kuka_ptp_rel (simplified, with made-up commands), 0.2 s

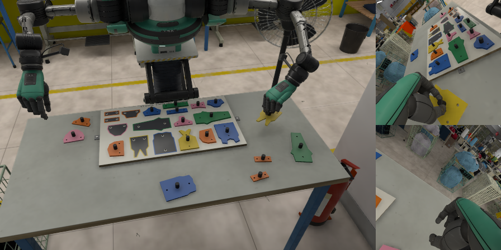R joints 107 101 -91 116 77 -60 23, 465 -449 175, 0 0 -100, 100 -8 0, 13, tips 15 27 125, 15 66 125, 7 44 74, -10 40 66, -21 39 60. L joints 98 80 -101 96 124 -60 -72, 471 339 62, 1 1 -100, -26 97 0, 1, tips 15 -36 125, 16 -60 125, 7 -44 65, -10 -41 58, -21 -40 53. Torso joints 196. Base. Camera 1261 -135 783, -72 14 -68, 19 98 0

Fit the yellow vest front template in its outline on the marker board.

R: PTP_REL {A1 -0.37, A2 -0.07, A3 -0.47, A4 -0.01, A5 -0.37, A6 0.54, A7 0.21}
L: PTP_REL {A1 1.08, A2 -2.30, A3 -2.18, A4 7.24, A5 -7.14, A6 8.23, A7 14.99}
L: GRIP(0.0)
L: SET_middle({middle_x 0.1, middle_y -1.1, middle_z -1.4})
L: SET_ring({ring_x -0.9, ring_y -0.7, ring_z -0.4})
L: SET_little({little_x -0.3, little_y -0.8, little_z -1.7})
SET_torso({t1 3.3})
